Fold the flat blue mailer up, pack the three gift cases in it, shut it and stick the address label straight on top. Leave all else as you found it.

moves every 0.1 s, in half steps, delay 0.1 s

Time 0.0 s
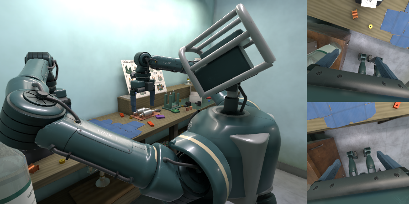C515 R490560440500600500563500577110e557519472 L416561384500600500564500577110e451526321

hold
R500496500 L500496500
R500486500e500486500 L500486500e500486500
R500472500e500472500 L500472500e500472500
R500460500e500462500 L500460500e500462500
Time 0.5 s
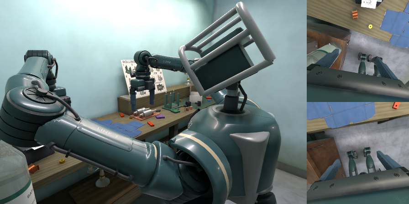C515 R490556440500600500563500578110e557515472 L416558384500600500564500577110e451523321

R500452500e501458498 L500452500e501456503
R500452500e501456498 L500452500e501456503
R500456500e500458500 L500456500e500458500
R500460500e500458500 L500458500e500458500
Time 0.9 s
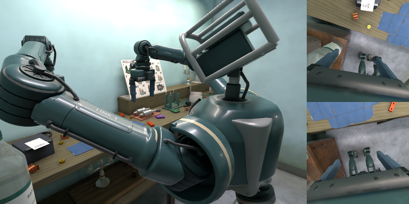C515 R490547440499600500563500578110e557508472 L416549384500600500564500577110e451516321

R500460500e500460500 L500460500e500458500
R500460500e500460500 L500460500e500460500
R500460500e500460500 L500460500e500460500
R500462500e500460500 L500462500e500460500
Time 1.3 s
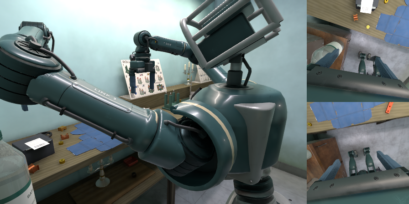C515 R490537440500600500563500577110e557497472 L416539384500600500564500577110e451505321

R500462500e500460500 L500462500e500460500
R500462500e500460500 L500462500e498462499
R500460500e500460500 L500460500e498460499
R500462500e499460502 L500462500e498460499
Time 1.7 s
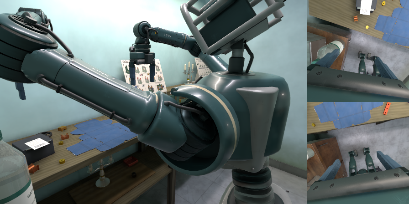C515 R490528440500600500563500578110e557488472 L416530384500600500564500577110e451496321

R500470500e500462504 L500470500e497462496
R500482500e501476503 L500484500e499476497
hold
hold
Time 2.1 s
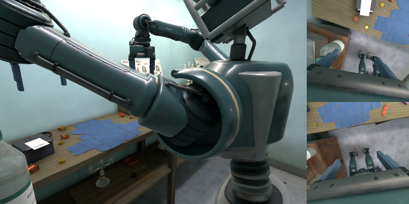C515 R490524440500600500563500577110e557483472 L416526384500600500564500577110e451491320

hold
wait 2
B501499501
B503496503
B507490505
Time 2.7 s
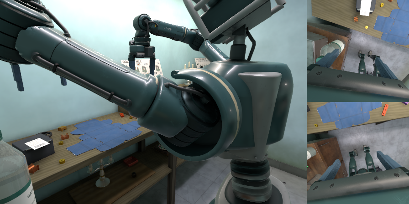C515 R490524440500600500563500578110e557483473 L416526384500600500564499577110e451491321

B511484508
B515480512
B518476515
B521472517
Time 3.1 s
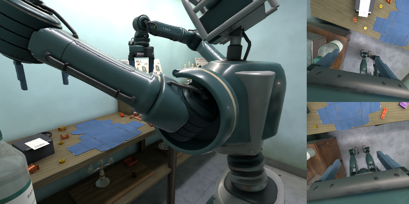C515 R489524446499600500561500579110e555483479 L416526388500600500562500579110e452491325

B523468518
B525466520
B526465521
B526465521
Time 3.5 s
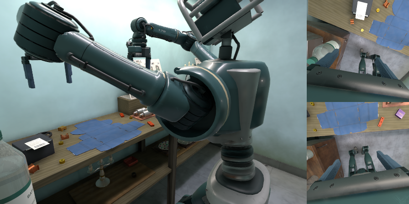C515 R485524458500600500557500582110e549483495 L416526397500600500557500582110e455491336

B526465520
B525466520
B524468519
B522471518
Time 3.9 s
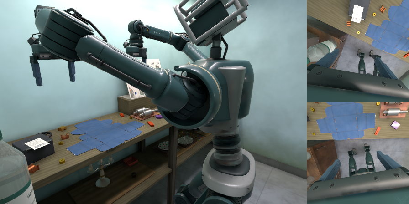C515 R479524474500600500551500586110e540483517 L415526408500600500551500586110e459491351

B519474516
B516478513
B513482510
B509488507
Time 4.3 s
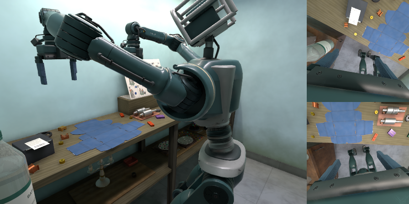C515 R475524484500600500547500588110e534483529 L414526414500600500547500588110e460491359

B505493504
hold
R501500498
hold
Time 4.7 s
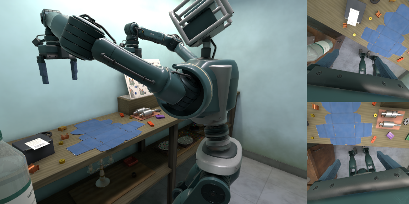C515 R474524486500600500546500589110e533483531 L413526416500600500546500589110e460491361

hold
hold
hold
L501502503
L501504507503496499500
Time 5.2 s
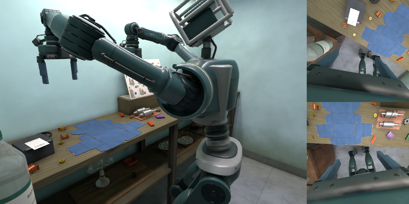C515 R474524486500600500546500589110e533483531 L413526416500600500546500589110e460491361

L502506513505492498500
L504508518508490498500
L506510526510486494500
L508514532511482492500e497502505
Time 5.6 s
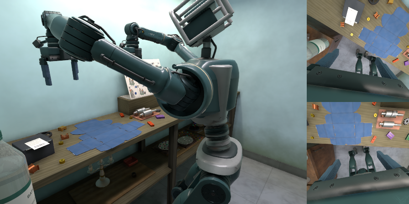C515 R474524486500600500546500589110e533483531 L414527419502600505541495591110e460491361

L510516537514478491500e498500504
L514516542516476491500e495502504
L516516547518472487500e495506504
L515516551517468484500e494508506
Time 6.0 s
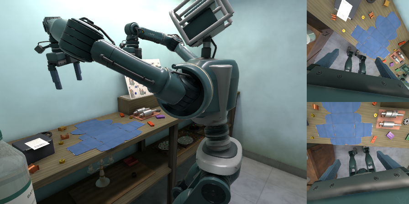C515 R474524486500600500546500589110e533483531 L417531428507598516524482596110e459492362

L517516557518464480500e493508508
L520516561520460476500e492510507
L523514562520456472500e494510503
L526510566520452467500e493510505
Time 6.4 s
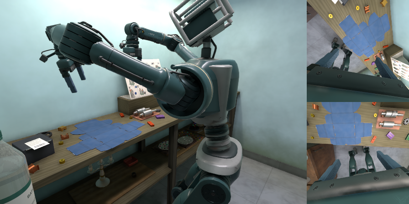C515 R474524486500600500546500589110e533483531 L421534440516593533492468594110e457494363

L525508568521450461500e493512505
L524506570519448456500e492514507
L522504569516444449500e493512508
L522500569514440444500
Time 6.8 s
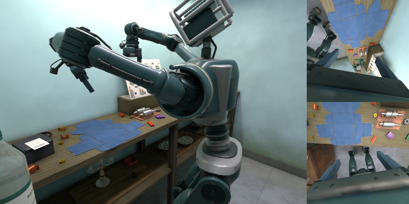C515 R474524486500600500546500589110e533483531 L426536455526580553447466578110e456496365

L519496567513438439500
L512496566511438433500
L507494563509438428500
L502494560509438421500e492516507
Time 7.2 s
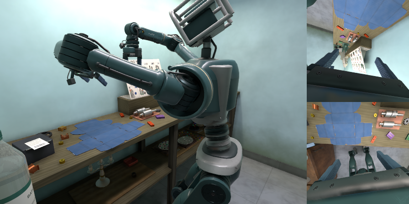C515 R474524486500600500546500589110e533483531 L430535470531561573409498541110e454499367

L496496557505438414500e493512510
L489500551503438411500
L483504545502438408500
L476510540502438403500
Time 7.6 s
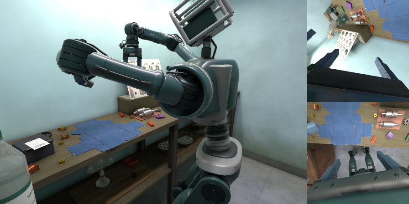C515 R474524486500600500546500589110e533483531 L429535482525540588418558498110e452502369

L469518536501440401500
L465524531500442398500
L461522527503442397500
L458512527508440397500
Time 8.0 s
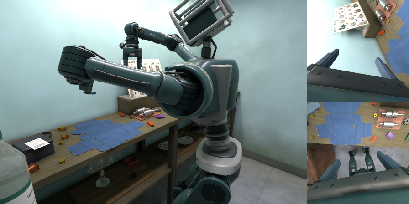C515 R474524486500600500546500589110e533483531 L422539489508526596488596475110e450506371

L456502531512440397500e492522514
L455496528516442399500
L456500522519444401500
L464510517519444401500
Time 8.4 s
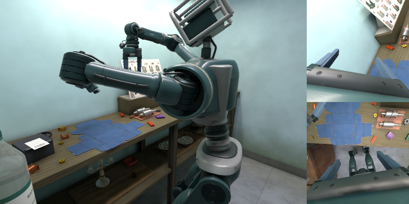C515 R474524486500600500546500589110e533483531 L411540496479521595573568501110e449511375

L471522512519446401500
L477530506518448403500e495518518
L480542499515446406500e497510519
L479552484508444413500e498506517
